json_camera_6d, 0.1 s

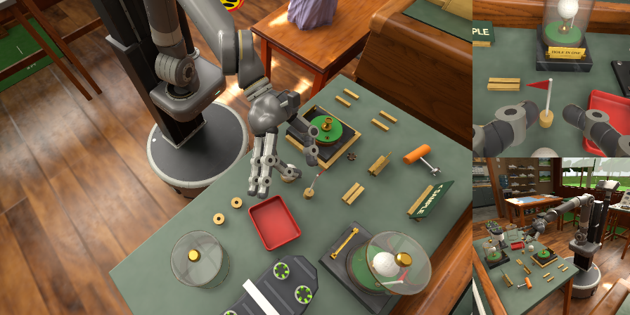R 147 14 579, 53 84 13, -79 54 -29, 24, tips 0 -25 176, 30 125 157, 0 22 178, -30 123 159. Base. Camera 1501, -8 -47 -88
{"arm": {"position": [0.147, 0.014, 0.579], "rotation": [0.314, -0.046, -0.948, -0.788, 0.545, -0.287], "gripper": 0.024, "thumb": [0.000, -0.025, 0.176], "index": [0.030, 0.125, 0.157], "middle": [0.000, 0.022, 0.178], "ring": [-0.030, 0.123, 0.159]}, "base": [0.000, 0.000, 0.000]}

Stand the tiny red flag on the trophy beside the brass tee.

{"arm": {"position": [0.148, 0.023, 0.596], "rotation": [0.314, -0.046, -0.948, -0.788, 0.545, -0.287], "gripper": 0.024, "thumb": [0.000, -0.025, 0.176], "index": [0.030, 0.125, 0.157], "middle": [0.000, 0.022, 0.178], "ring": [-0.030, 0.125, 0.157]}, "base": [0.000, 0.000, 0.000]}
